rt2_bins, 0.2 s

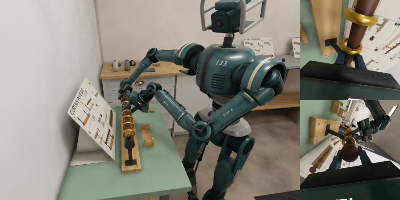R 406 -365 127, 36 93 0, -56 21 80, 47. L 457 -231 122, 55 -49 -68, 66 -24 71, 27. Base. Camera 763 592 605, -43 -79 -43, -87 49 -1

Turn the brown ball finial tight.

0 128 129 128 160 211 136 153 128 128 128 128 128 128 255 128 128 128
